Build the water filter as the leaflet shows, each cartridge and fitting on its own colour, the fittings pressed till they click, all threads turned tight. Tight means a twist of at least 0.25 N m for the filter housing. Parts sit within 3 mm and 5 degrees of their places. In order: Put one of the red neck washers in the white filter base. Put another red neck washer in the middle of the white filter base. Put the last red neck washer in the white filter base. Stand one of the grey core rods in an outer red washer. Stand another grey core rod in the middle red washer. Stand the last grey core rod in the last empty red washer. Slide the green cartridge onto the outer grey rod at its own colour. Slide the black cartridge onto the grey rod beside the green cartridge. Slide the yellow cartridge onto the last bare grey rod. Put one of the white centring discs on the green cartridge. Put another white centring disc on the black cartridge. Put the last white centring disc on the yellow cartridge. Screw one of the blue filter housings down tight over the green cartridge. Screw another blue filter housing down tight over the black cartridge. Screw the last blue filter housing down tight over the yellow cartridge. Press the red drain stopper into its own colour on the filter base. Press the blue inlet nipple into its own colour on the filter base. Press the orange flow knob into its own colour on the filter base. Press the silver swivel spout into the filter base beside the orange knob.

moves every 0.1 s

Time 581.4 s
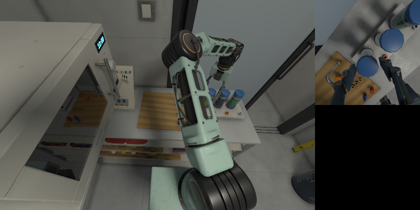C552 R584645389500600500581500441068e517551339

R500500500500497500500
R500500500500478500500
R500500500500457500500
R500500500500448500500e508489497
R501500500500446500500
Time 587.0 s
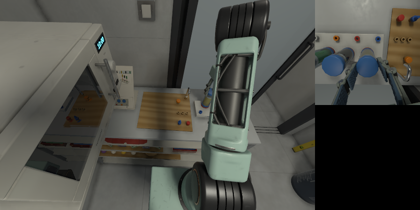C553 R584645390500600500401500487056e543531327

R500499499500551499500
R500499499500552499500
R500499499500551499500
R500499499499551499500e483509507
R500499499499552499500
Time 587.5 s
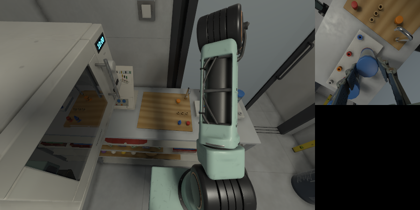C552 R584646390500600500434499575056e535534331

R500499499499551499500
R500499499499551499500
R500499499499551499500e484511507
R499499500499551499500
R499499500499552499500
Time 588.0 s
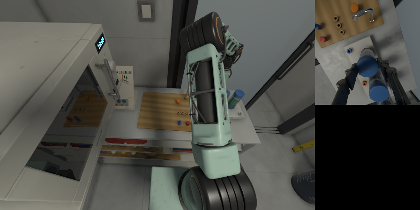C552 R584646389500600500527500596056e528540334

R499499500499551500500
R500498500500551500500e488513506
R500498500500551500500
R500498500500553500500
R500498500500553500500
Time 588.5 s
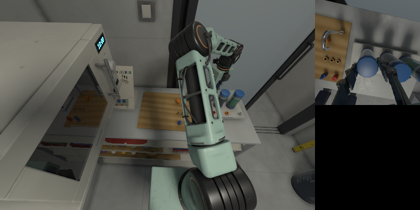C552 R584646389500600500595500530056e521546337

R500498500500551500500e490513504
R500498500500551500500
R500498500500552500500
R500498500500552499500
R500498500500540499500
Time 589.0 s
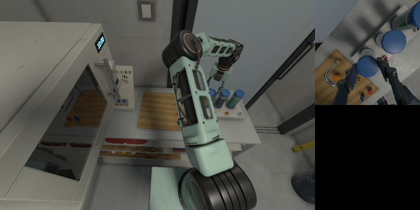C552 R584646389499600500578501437056e517552339

R500498500500519499500e495506502
R500498500500505499500
hold
hold
R500498500500500500512
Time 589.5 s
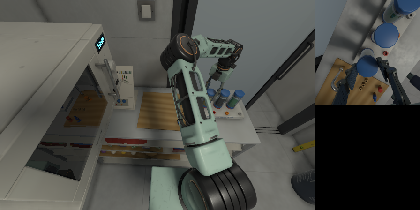C552 R584646389499600500566500425056e516554339

hold
hold
hold
R500501500500488499500
R500501500500467500500
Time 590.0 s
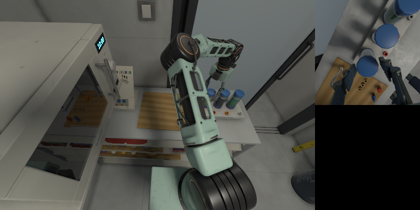C552 R584646389500600500568500426068e516553339

R500500499499453500500
R501499500500449500500e507490497
R500500500500448500500
R500500500500448500500
R500500500499449500500
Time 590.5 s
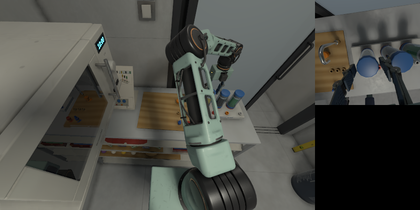C552 R584646389500600500600500507068e520547337

R501500500499448500500
R500500500500448501500e510490496
R500500499500448501500
R500500500500448500500
R500500500500449500500
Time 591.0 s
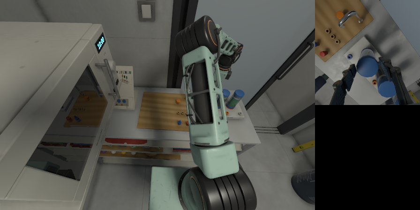C552 R584646389500600500549500587068e526541335

R500500500500448500500
R500500500499448500500
R500499500499447500500e512492495
R500500500500449501500
R500500500500449501500
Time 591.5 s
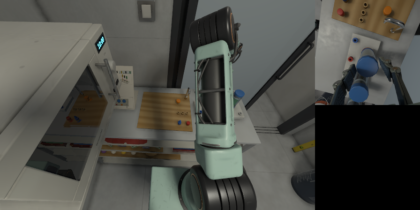C552 R584646389500600500444500583068e534535331

R500500500500449500500
R500500500500449500500e511494495
R499500500500449501500
R500500501500449501500
R500500500500450500500
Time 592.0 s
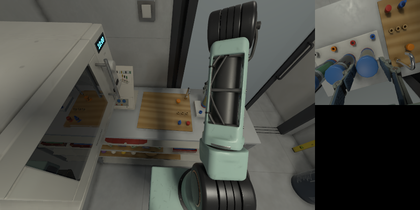C552 R584646390500600500400500499068e542531328

R500500500500448500500
R500500500500448500500
R500500500500448500500e513497495
R499500499500448501500
R499500500500449501500
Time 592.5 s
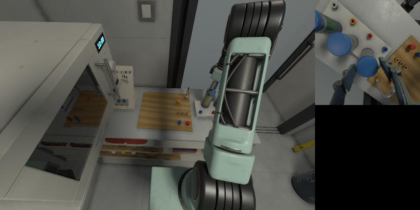C552 R584645390500600500447500415068e550529325

R501500500500449500500
R500500500500448500500
R500500500500449501500e513499496
R500500500500449501500
R499501500500448501500
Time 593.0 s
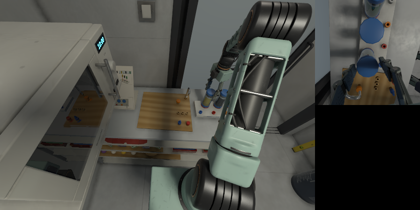C552 R584646390500600500541500409068e558529322

R500501499501460500500
R500500500501481500500
hold
hold
hold
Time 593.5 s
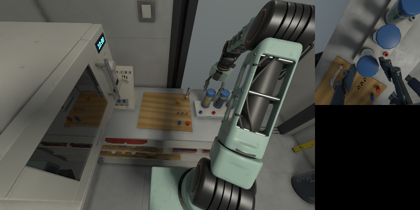C552 R584646390500600500571500430068e561528320

R500500500500500500481
hold
hold
hold
hold
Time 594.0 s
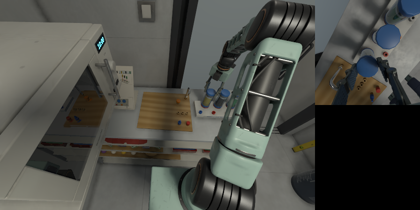C552 R584646390500600500571500430056e561528321

hold
R500500500500512500492
R500500500500534500500
R500500500500549500500
R500500500500552500500
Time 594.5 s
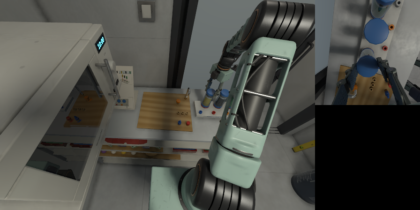C552 R584646390500600500534500406056e558528322

R500500500500552500500e482502507
R500500500499553499500
R500500501499554499500
R500500500499553499500
R500500500499553500500
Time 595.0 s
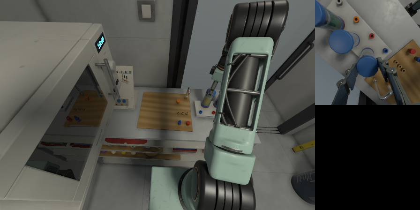C552 R584646390500600501438501421056e549529325

R500500500499552500500
R500500500499553500500
R500500500499553500500e482507508
R501500500499552500500
R501499500499553500500
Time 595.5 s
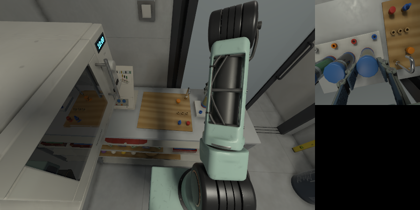C552 R584646390500600500401500510056e540532329

R501499500500553500500
R500499500500553499500
R500499500500553499500
R500499500500553499500e483510507
R501499500500553499500
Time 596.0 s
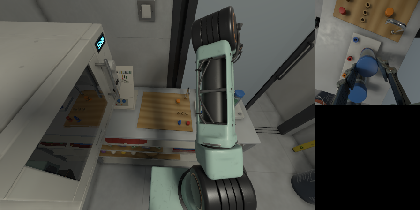C552 R584646390500600500448500585056e533536332

R500499500500553499500
R500499500500553499500
R500499500500553499500
R500499500500553499500e485513507
R500499500500553499500
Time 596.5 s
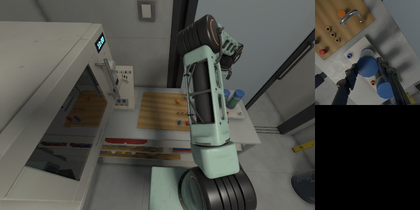C552 R584646389499600500553500585056e526542335

R500499500500554499500
R500499500500552499500
R500498500500553499500e488513505
R500498500500554499500
R500498500500554499500
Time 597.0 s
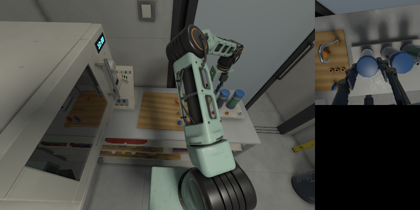C553 R584646389499600500600501499056e520548338

R500498500500553499500e490513504
R500498500500545499500
R500498500500534499500
R500498500500522499500
R500498500500514499500
